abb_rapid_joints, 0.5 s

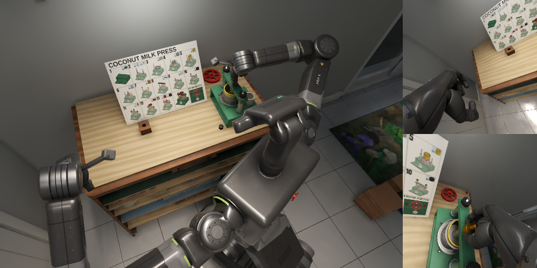R joints 139 63 -119 129 80 -104 110, 381 -331 206, 0 0 -100, 58 -81 0, 21, tips 13 31 124, 24 65 125, 6 68 125, -10 43 56, -22 42 51. L joints 116 80 -68 112 97 -96 24, 374 369 320, -1 0 -100, -98 18 1, 21, tips 17 -22 107, 17 -72 108, 6 -43 74, -10 -40 66, -22 -39 60. Torso joints 295. Base. Camera -56 355 977, 37 -41 -83, -73 -69 1
T_ROB_R: MoveAbsJ [139.3,63.4,-118.8,128.7,79.8,-103.7,110.5], vmax, fine, tool0;
T_ROB_R: g_MoveTo 20.7;
T_ROB_R: Set_thumb [13.2,31.1,123.8];
T_ROB_R: Set_index [24.1,65.5,125.2];
T_ROB_R: Set_middle [5.6,68.3,125.4];
T_ROB_R: Set_ring [-10.1,42.6,55.6];
T_ROB_R: Set_little [-21.9,41.7,50.9];
T_ROB_L: MoveAbsJ [115.5,79.7,-68.4,111.8,96.5,-95.7,23.9], vmax, fine, tool0;
T_ROB_L: g_MoveTo 20.6;
T_ROB_L: Set_thumb [16.6,-21.9,106.8];
T_ROB_L: Set_index [16.7,-71.7,107.8];
T_ROB_L: Set_middle [6.2,-43.3,74.0];
T_ROB_L: Set_ring [-10.0,-39.8,65.9];
T_ROB_L: Set_little [-21.6,-38.6,59.8];
Set_torso [294.9];
Set_base [0.0,0.0,0.0];

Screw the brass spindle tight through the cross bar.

T_ROB_R: MoveAbsJ [139.5,63.2,-118.6,128.5,80.4,-104.2,110.7], vmax, fine, tool0;
T_ROB_R: g_MoveTo 27.9;
T_ROB_R: Set_thumb [13.2,28.0,124.0];
T_ROB_R: Set_index [23.9,69.8,125.6];
T_ROB_R: Set_middle [5.8,71.3,125.9];
T_ROB_R: Set_ring [-10.6,42.2,55.7];
T_ROB_R: Set_little [-21.2,40.9,51.6];
T_ROB_L: g_MoveTo 20.7;
T_ROB_L: Set_thumb [16.6,-22.0,106.8];
T_ROB_L: Set_index [17.0,-72.0,107.9];
T_ROB_L: Set_middle [6.3,-43.3,74.1];
T_ROB_L: Set_ring [-10.1,-39.8,65.8];
T_ROB_L: Set_little [-21.3,-38.6,59.9];
Set_base [0.1,0.1,0.0];
